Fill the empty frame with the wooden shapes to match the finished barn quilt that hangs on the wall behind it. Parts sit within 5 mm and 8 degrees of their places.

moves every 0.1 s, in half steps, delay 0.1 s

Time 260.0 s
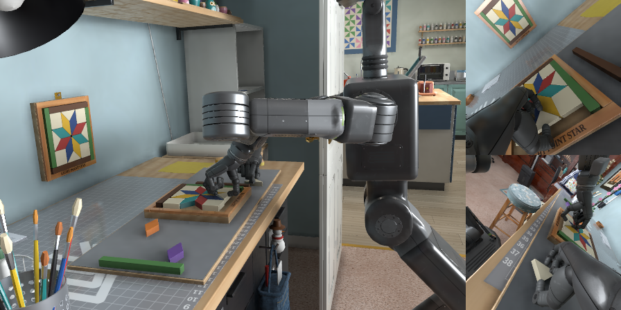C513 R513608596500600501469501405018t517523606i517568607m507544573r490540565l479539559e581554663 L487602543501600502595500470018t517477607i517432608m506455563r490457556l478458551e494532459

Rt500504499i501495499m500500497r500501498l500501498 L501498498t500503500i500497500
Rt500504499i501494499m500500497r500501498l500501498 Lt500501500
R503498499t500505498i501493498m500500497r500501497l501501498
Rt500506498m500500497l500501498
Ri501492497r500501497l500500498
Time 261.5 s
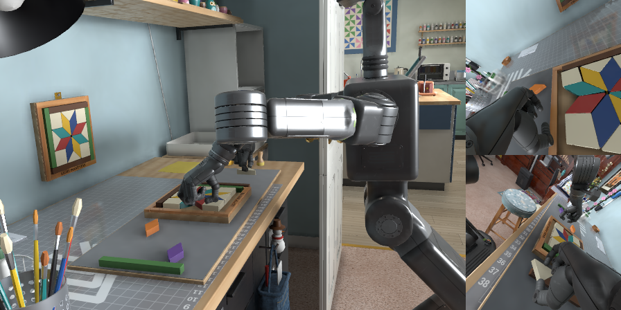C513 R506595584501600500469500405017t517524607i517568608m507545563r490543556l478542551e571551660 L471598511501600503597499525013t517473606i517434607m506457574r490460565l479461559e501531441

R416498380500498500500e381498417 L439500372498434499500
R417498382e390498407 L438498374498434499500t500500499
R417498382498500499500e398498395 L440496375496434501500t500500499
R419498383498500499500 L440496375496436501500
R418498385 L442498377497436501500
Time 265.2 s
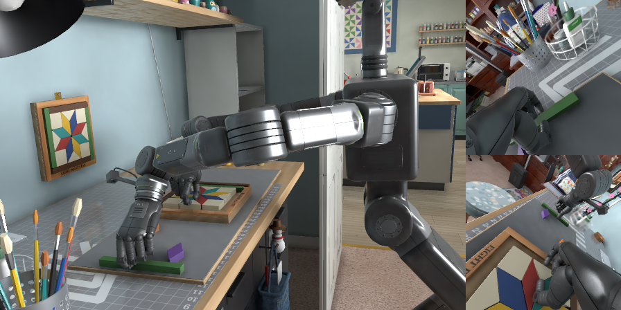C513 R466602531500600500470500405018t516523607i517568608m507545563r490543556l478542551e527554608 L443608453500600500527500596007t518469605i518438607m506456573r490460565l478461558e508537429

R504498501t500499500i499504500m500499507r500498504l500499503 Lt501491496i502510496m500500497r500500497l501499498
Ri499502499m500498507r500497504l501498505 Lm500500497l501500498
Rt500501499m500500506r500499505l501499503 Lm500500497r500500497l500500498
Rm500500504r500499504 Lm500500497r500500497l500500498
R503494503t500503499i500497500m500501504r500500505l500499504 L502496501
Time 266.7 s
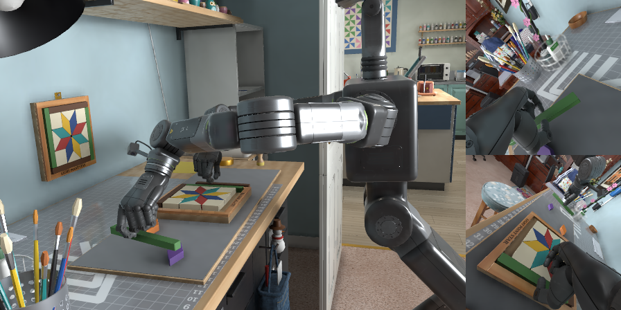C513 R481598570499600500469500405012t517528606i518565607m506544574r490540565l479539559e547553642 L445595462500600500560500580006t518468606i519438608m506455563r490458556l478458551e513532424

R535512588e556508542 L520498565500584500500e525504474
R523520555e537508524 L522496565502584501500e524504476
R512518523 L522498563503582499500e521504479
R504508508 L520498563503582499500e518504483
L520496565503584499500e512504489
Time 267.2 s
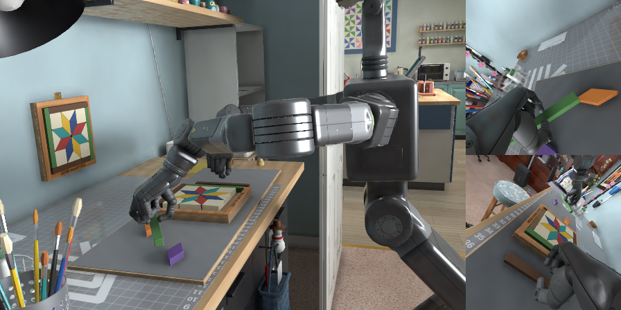C513 R489601590499600500469500405013t517527607i517567608m506544574r490540566l479539560e560554653 L450595477501600499598499520006t518468606i519438608m506455563r490458556l478458551e519533418

R502500501 L520496563502584501500e506502494
L522496565503584499500
L522498565503584499500
L520496565503582499500
L520498565503582499500
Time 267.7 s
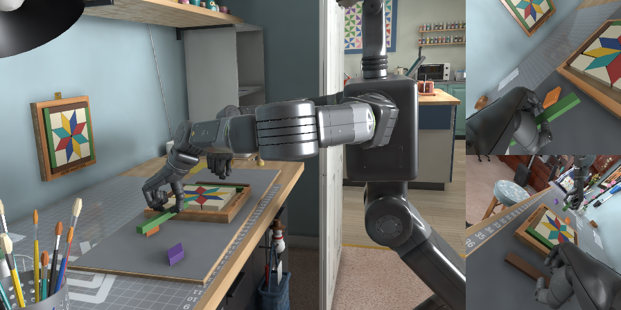C513 R489602590500600500469500405013t517527607i517567608m506544574r490540566l479539560e560554653 L455595493502600499587498450006t518468606i519438608m506455563r490458556l478458551e519533418

L520498565503582499500
R502498501 L522498565503584499500
L522496565503584499500e456510549
L522496565503584499500e453510557
L519498560503580499500e451518564
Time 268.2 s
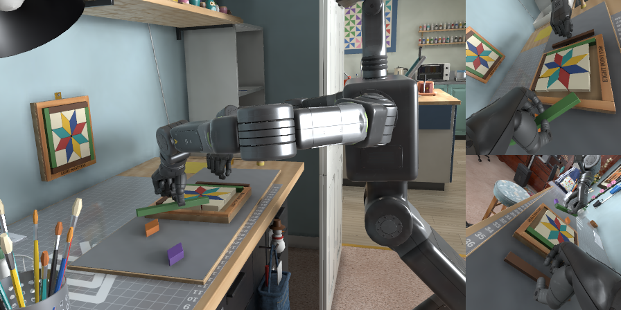C513 R489602590500600500469500405013t517527607i517567608m506544574r490540566l479539560e560554653 L460595509502600499532498405006t518468606i519438608m506455563r490458556l478458551e511535426

L520500556503576499500e454518567
L517506545503562499500
L512508535503546499500
L507510517501524498500
L505504506500508500500
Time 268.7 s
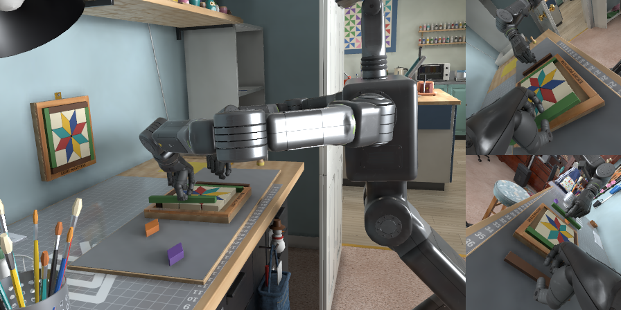C513 R489602590500600500469500405013t517527607i517567608m506544574r490540566l479539560e560554653 L463596522503600499475500403006t518468606i519438608m506455563r490458556l478458551e501539440

L503500499
hold
hold
hold
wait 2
R503498499 L501498498
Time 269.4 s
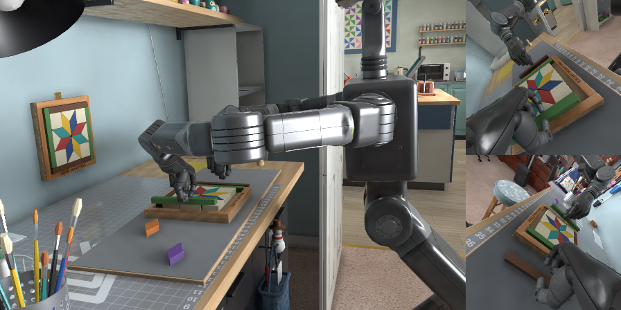C513 R489602590500600500469500405013t517527607i517567608m506544574r490540566l479539560e560554653 L464597523503600499472500404006t518468606i519438608m506455563r490458556l478458551e500539442

hold
hold
hold
R500510500 L506504502501500504500
R500522500498502499500 L508510502502500507500
R503526499 L508514502
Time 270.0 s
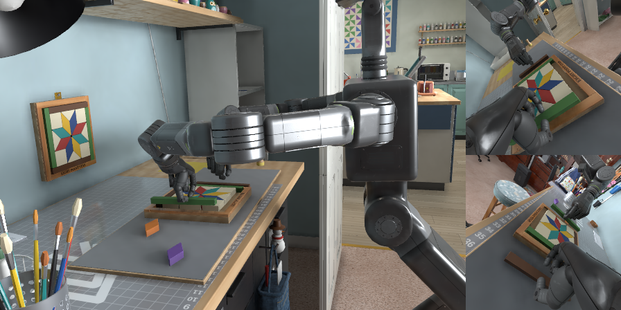C513 R489602590500600500469500405013t517527607i517567608m506544574r490540566l479539560e560555653 L464597523502600499472500404006t518468606i519438608m506455563r490458556l478458551e500540441

R503522499 L503512503501500503500
R502516501 L503508505
R502510501t500503500i500497500 L503502509
R502504501t501505500i501495500 L505498510
Ri501495500 L505498510
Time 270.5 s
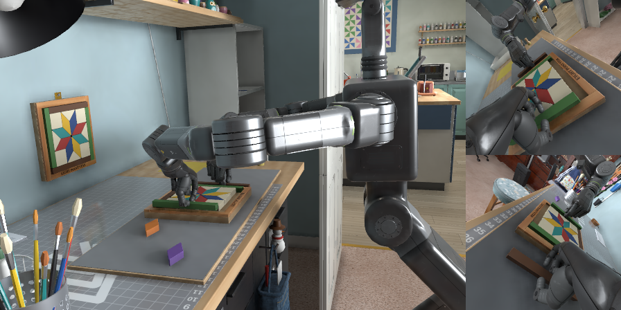C513 R488608590500600500468500405013t517527607i517567608m506544574r490540566l479539560e560558652 L464600524499600500472500404006t518468606i519438608m506455563r490458556l478458551e501541441

Ri501495500 L503502505
Rt500499499i500498499 L502506501
Rt500503497i501495497m500500497r500500498l500500498 L502506501
Rt500507496i501492495r500500497 L502504501t500494497i501508496r500499500
R502496501t500509496m500500497l501500497 Lt500498499i500503499r500499500
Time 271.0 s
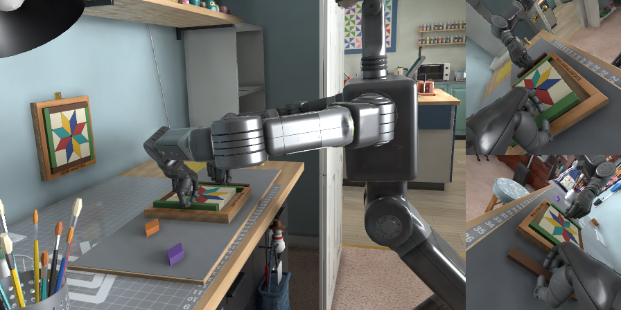C513 R489608590500600500468500405007t518530606i518561607m506544574r490540566l479539559e560558652 L465602525500600500472500404006t518468606i519438608m506455563r490458556l478458551e500542442

Rt501510496i502490496m500500497r500500497 Lt500501500i500499500r500501500
Rm500500497r500500497l501501497 Lt500502500r500501500
Rm500500497r500500497 Lt500503500i500497500
Ri501490495m500500497r500500497l500500498 Lt500502500m500501502r500500502l500501501
R503496499m500500497r500500497l500500498 L503498499
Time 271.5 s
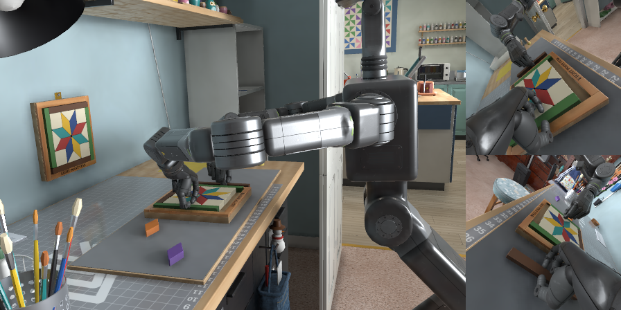C513 R489608590500600500468500405006t518531606i519561608m507544569r490540561l479540555e560558652 L465602525499600500472500404009t518470606i519437608m506455563r490458556l478458551e500542442

Ll500500501
R503492499m500500497r500501498l500501498 L503496499t499502500i499496500
R502478501 L503482499t499508500i498490500m500500505r500500502l500500503
R501458498500502500500 L502466494500498500500t497513501i497485499m500500506r500500504e501482496
R503440484500512500500m500501498r499501499l500501499 L500452473500488500500t496515508i497484508m500500506l501502505e515472473
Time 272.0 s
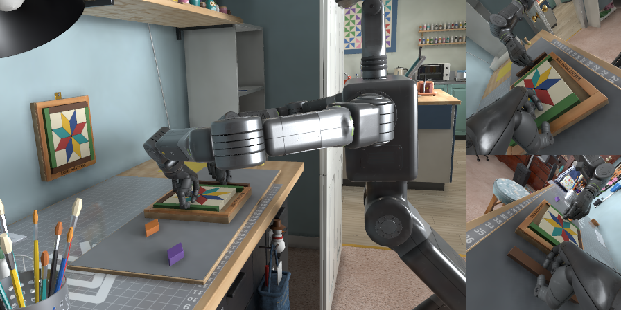C513 R489606590500600500468500405006t518531607i518561608m507544564r490541558l479541552e560557652 L465601525500600500472500404015t518474606i518432608m506456566r490458559l478459553e500541442

R504432466500526500500 L500446448500478500500t498515514i499484516m500500505r500500503
R508448442500546500500 L498450420500468500500t500511514i500490514r500500502l500500502
R509478423500560500500r500501499 L498460405500464500500r500500502l500500502
R511496411500568500500 L497468403500462500500i500500502m500500501r500500502
R507498410498570499500 L496472413501464498500
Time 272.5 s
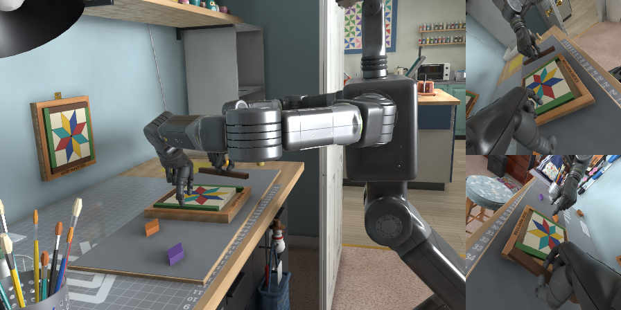C513 R489595580500600500443500418007t518531607i518561608m507545562r490542556l478542551e559551653 L464590511499600500491500400046t515494622i515410623m506457573r490458563l478460558e509536429

R508498408498574499500 L497476428501470498500t500501501r500501501l501500501e546490452
R508498406497578501500 L500482448498478499500r500501501
R509496404497580501500 L501488469498488499500
R509496402497580501500 L502496486498494499500r500501501
R508498406498578499500
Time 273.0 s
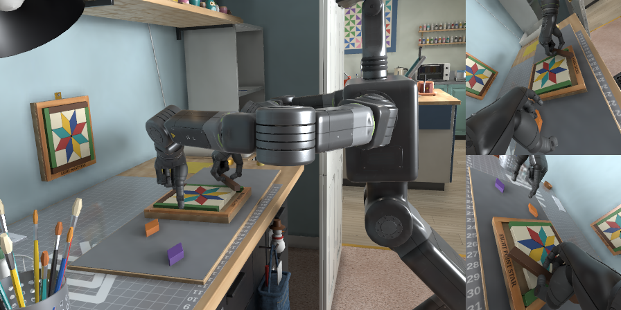C513 R491595556500600499405500468007t518531607i518561608m507545562r490542556l478542551e543551639 L463585494500600500514500401047t516495624i515410624m506457574r490459565l479461560e520535417

R508498413498572499500 L501500503
R508502427498562499500
R506508445500546500500
R505512470500528500500
R504508489500512500500
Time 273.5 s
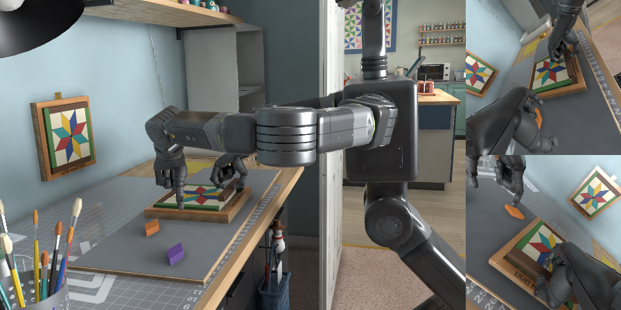C513 R492596536499600497403500523007t518531607i518561608m507545562r490542556l478542551e528554610 L463586494500600500515500401047t515495624i515410624m506457574r490460566l479461560e520535417

hold
hold
hold
hold
R503500503503496499500
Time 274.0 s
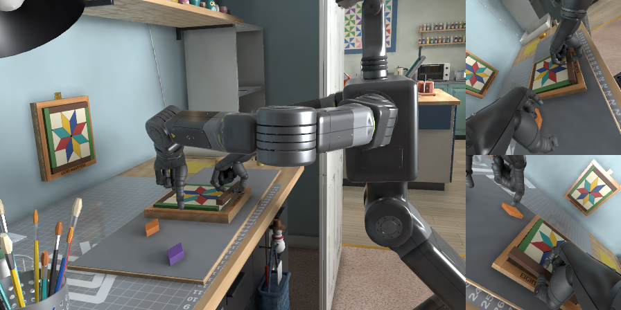C513 R493597534499600498404500529007t518531607i518561608m507545562r490542556l478542551e527555607 L463585494500600500515500401047t515495624i515410624m506457574r490460566l479461560e520535417

R505504504503492499500
R505506506503494499500
R505508504
R504508501
R502510501
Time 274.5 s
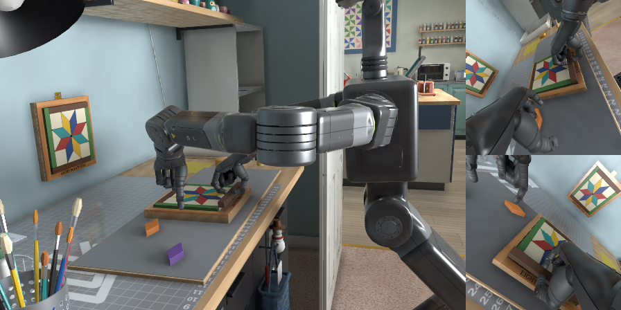C513 R493599535500600499403500525007t518531607i518561608m507545562r490542556l478542551e527556608 L463585494500600500515500401047t515495624i515410624m506457574r490460566l479461560e520535417

R502506501
hold
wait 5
R503496503
hold
hold
